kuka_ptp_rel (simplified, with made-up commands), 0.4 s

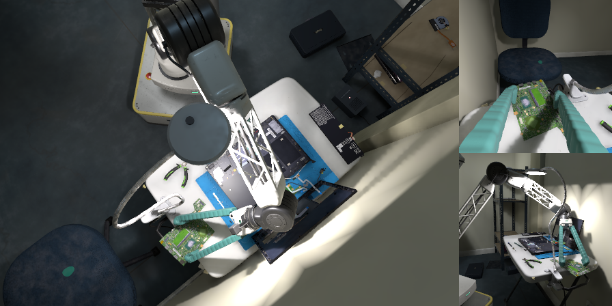R joints -36 32 90 128 -78 121, 908 227 28, 35 -70 -62, -90 -44 0, 108. Torso joints 11. Camera 760 383 1074, -17 -3 -98, -12 99 -1

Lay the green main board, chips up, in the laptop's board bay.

PTP_REL {A1 -0.17, A2 -2.57, A3 4.42, A4 -5.16, A5 4.26, A6 -0.84}
GRIP(147.0)
